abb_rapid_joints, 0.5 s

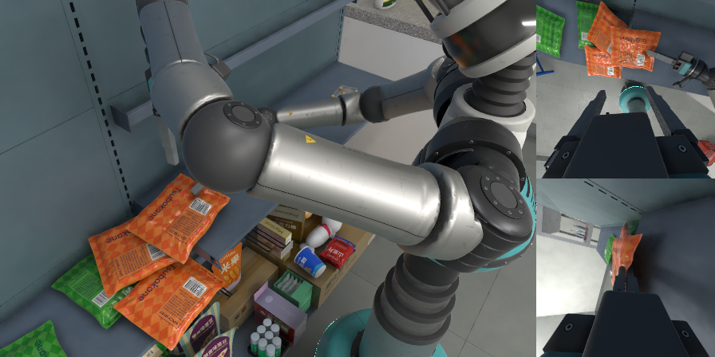R joints 35 36 -47 83 -78 37 -166, 512 -27 120, 41 82 -40, 7 -46 -88, 2. L joints 113 25 -98 78 111 -96 53, 456 77 348, 0 -2 -100, 0 -100 2, 74. Torso joints 172. Camera 126 575 799, 25 -69 -68, -94 -35 1
T_ROB_R: MoveAbsJ [35.4,36.4,-47.5,83.4,-78.0,37.4,-166.2], vmax, fine, tool0;
T_ROB_R: g_MoveTo 1.8;
T_ROB_L: MoveAbsJ [113.5,25.2,-98.0,78.4,110.9,-95.6,53.0], vmax, fine, tool0;
T_ROB_L: g_MoveTo 73.9;
Set_torso [172.0];

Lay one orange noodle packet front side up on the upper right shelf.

T_ROB_R: MoveAbsJ [56.6,38.1,-58.4,92.3,-97.1,50.7,-129.9], vmax, fine, tool0;
T_ROB_R: g_MoveTo 1.3;
T_ROB_L: MoveAbsJ [101.7,47.0,-95.3,93.8,108.1,-78.9,46.0], vmax, fine, tool0;
T_ROB_L: g_MoveTo 50.0;
